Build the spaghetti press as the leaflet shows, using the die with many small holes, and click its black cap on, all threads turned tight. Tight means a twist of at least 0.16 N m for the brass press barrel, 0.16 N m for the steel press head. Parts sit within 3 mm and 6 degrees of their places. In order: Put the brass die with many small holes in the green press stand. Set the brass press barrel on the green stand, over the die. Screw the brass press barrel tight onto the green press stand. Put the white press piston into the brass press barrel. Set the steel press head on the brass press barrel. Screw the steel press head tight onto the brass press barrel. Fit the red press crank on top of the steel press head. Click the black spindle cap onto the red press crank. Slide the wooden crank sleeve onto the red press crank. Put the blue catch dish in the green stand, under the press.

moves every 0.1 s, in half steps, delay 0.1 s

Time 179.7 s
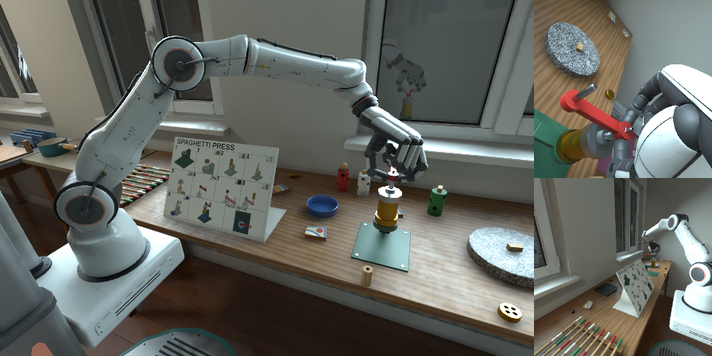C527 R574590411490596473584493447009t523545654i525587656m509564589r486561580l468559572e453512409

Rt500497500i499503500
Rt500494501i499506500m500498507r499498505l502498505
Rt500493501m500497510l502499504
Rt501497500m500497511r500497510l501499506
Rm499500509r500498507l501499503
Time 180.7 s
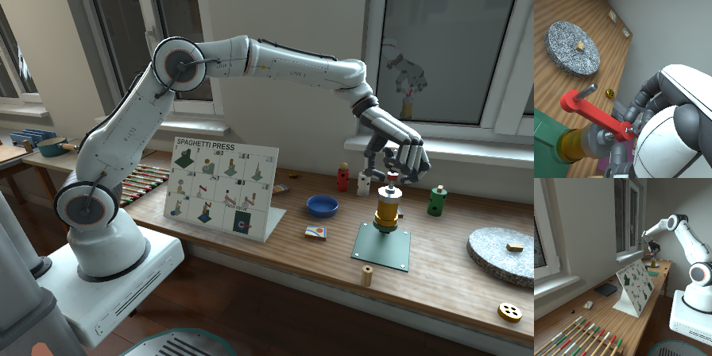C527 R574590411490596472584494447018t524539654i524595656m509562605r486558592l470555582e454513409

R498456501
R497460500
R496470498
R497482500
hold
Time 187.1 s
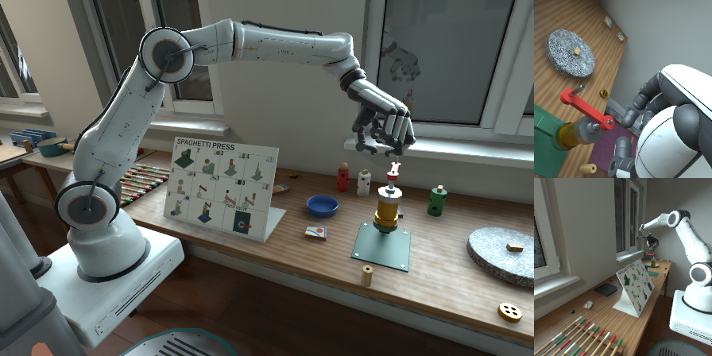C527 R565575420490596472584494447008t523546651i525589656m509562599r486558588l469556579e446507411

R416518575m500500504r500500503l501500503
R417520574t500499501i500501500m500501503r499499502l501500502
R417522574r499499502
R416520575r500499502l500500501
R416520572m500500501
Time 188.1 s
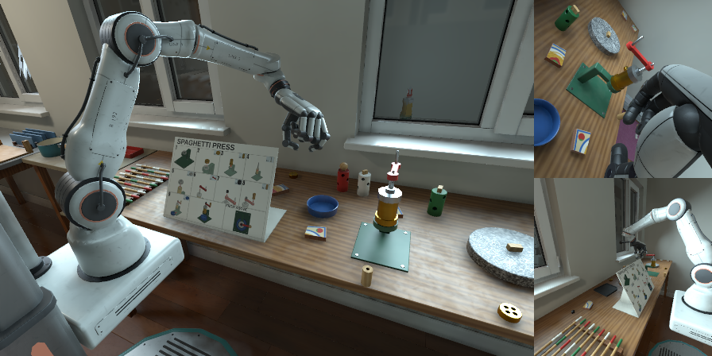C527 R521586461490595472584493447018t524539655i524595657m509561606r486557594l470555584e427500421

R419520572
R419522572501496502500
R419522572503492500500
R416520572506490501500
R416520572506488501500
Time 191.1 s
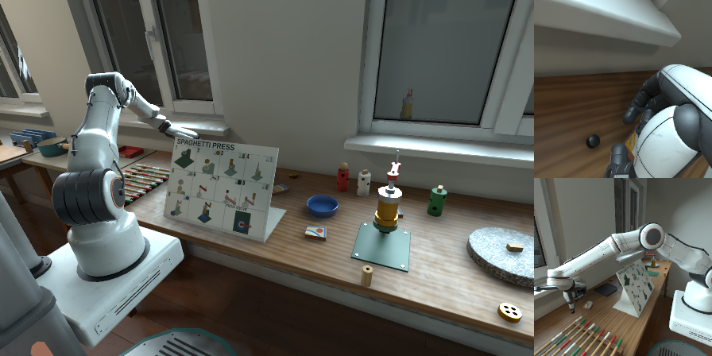C527 R401634571506600500597494523018t524539655i524595657m509561606r486557594l470555584e382532465

R503506498
hold
hold
hold
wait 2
R505498497
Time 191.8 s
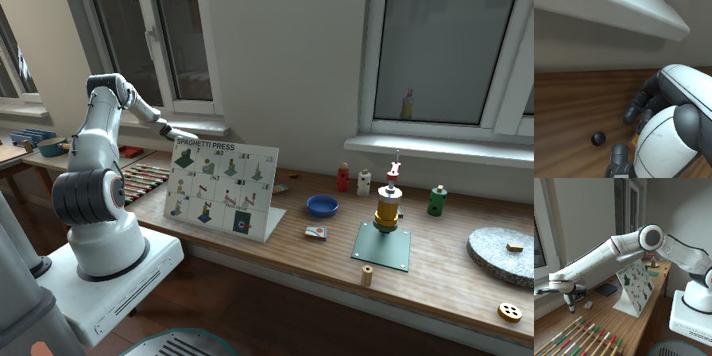C527 R401637572505600500597495523018t524539655i524595657m509561606r486557594l470555584e382533465

hold
hold
hold
R495506511
R491518521503498500500
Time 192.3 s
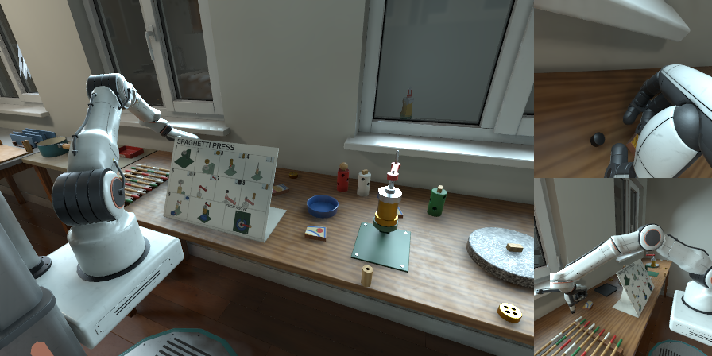C527 R401637572505600501597495523018t524539655i524595657m509561606r486557594l470555584e382533465

R491534519
R497542510
R500538503
R500524497
R500508497
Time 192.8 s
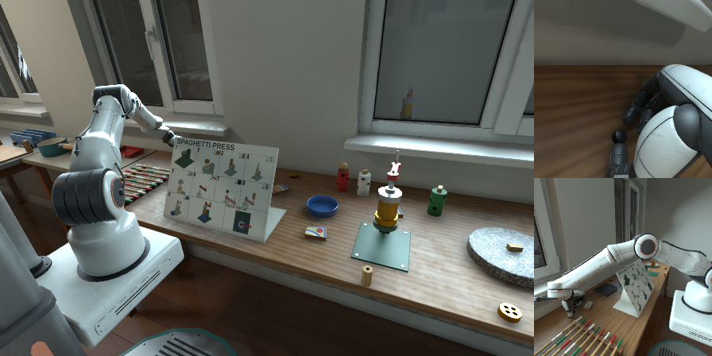C527 R399647576505600501597495524018t524539655i524595657m509561606r486557594l470555584e381541469

hold
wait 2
Rt501505500i501495500
hold
Ri501495500
Ri500495500
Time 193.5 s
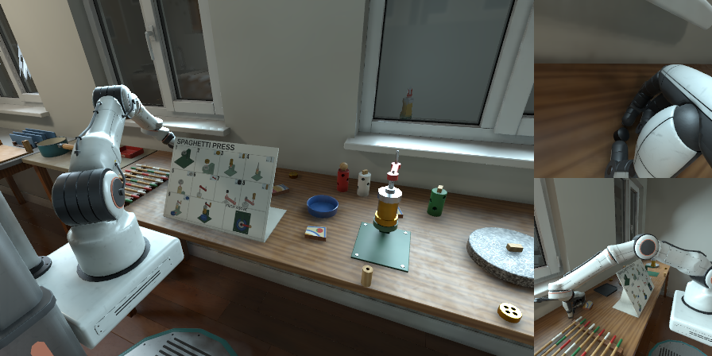C527 R399648576505600502597495524012t524543655i525591657m509561606r486557594l470555584e381542469

Rt500501500i500495500
Rt500502500i500495500
Rt500503500i501495500
Rt500504500i501495500
Rt500499500i500499500
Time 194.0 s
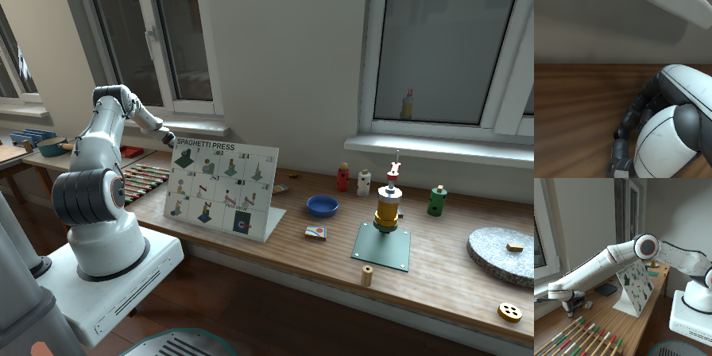C527 R399648576505600502597495524006t524545655i526584657m509561606r486557594l470555584e381542469

Rt501505498i501495497m500500498r500500498l500500499
Rt502511495i502489494m500499495r500500496l501500496
Rt502516493i503485492r500500496l501501496
Rm500500495r500500496l501501496
Rt501516493i502485492m500500495r500500496l501501496
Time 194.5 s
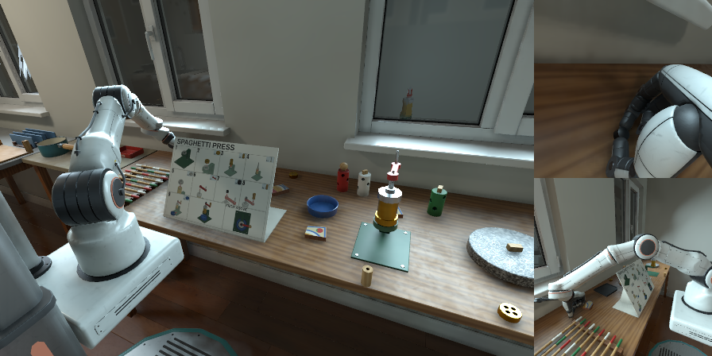C527 R399648576505600502597495524003t525547654i527582656m509561601r486557590l470556581e381542469

Rr500500496
Rt502516494m500500496r500501496l501501497
Ri503485493m500500496r500501496l500501497
R500486497
R500464497t503516493m500501496r499501496l500501497
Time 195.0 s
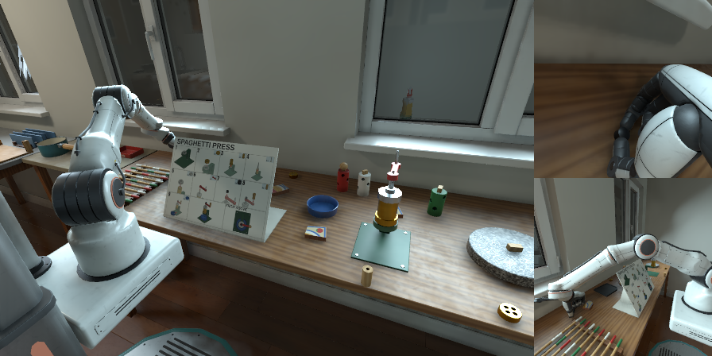C527 R399648576505600501597495524003t524547654i526582656m509561594r487558584l470557576e381542469

R504438495500502500500
R510416490500504500500
R524402478500508500500m500502498r500502499l500501499
R541396461500510500500
R557406445498512501500
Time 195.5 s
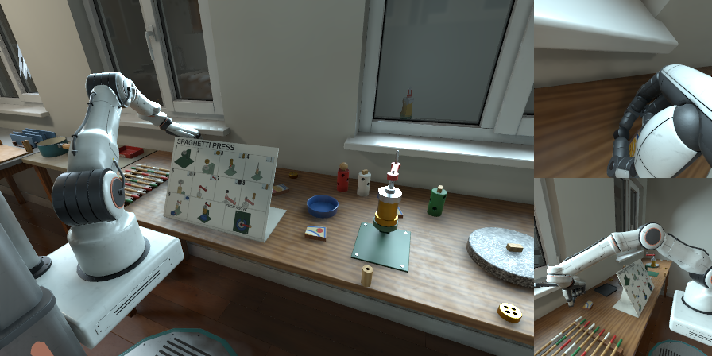C527 R403627573505600502598494520004t524547654i526582656m509563590r486559580l469559573e383532465

R569424431498512501500r499502499
R579442422497514500500
R586456417497516500500
R589468415497516500500
R591474411499516498500
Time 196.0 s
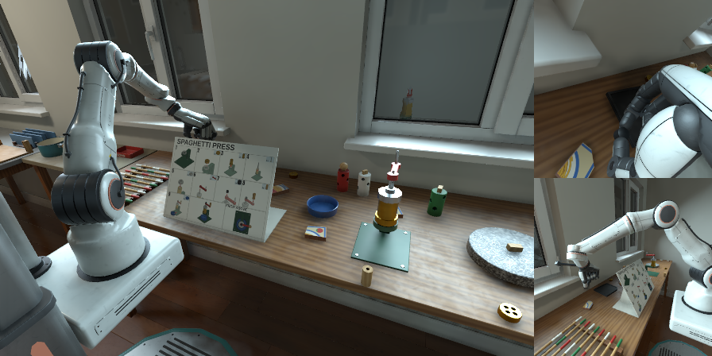C527 R423610553504600502600496508004t524547654i526582656m509564589r485561580l469559573e391512450

R591476411499516498500
R589476412497518500500
R589476415497518500500
R591476413496520498500
R592476412498520497500
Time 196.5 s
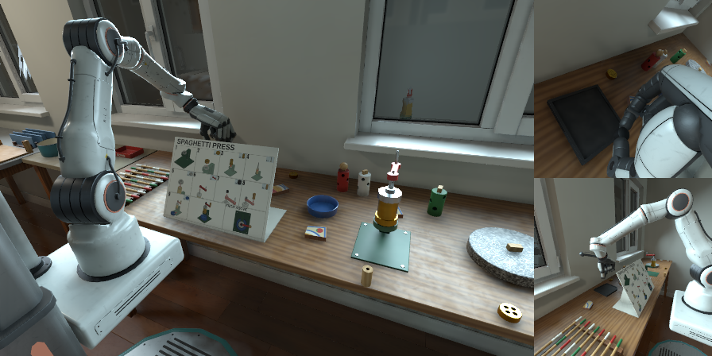C527 R448604530504600501600496492004t524547654i526582656m509564589r485561580l469559573e400500434

R591476413499520498500
R589474412497520500500
R589476412497520500500
R589476412499520498500
R589476412498520497500
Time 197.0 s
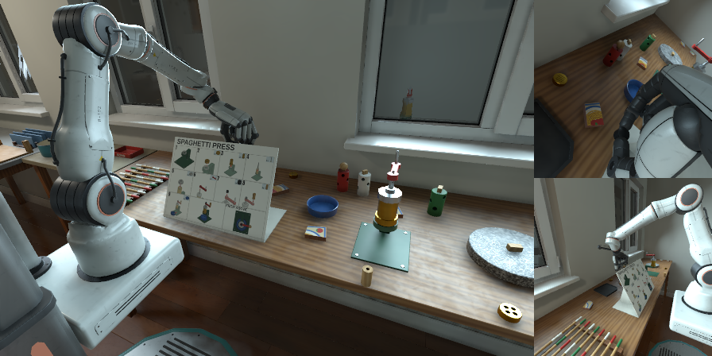C527 R472598506504600500596496474004t524547654i526582656m509564589r485561580l469559573e405494421

R589476415498520497500
R589478415496522498500t504516493
R591476413497522500500
R592476412499520498500
R589476412498520497500
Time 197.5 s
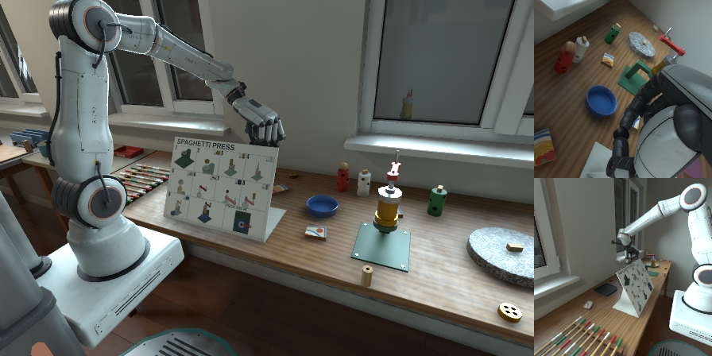C527 R497591483503600499590497456004t525547654i526582656m509564589r485561580l469559573e410492413

R589476412498520497500
R589476415499518498500
R589478415499518498500
R591478413498518497500
R589476415498518497500
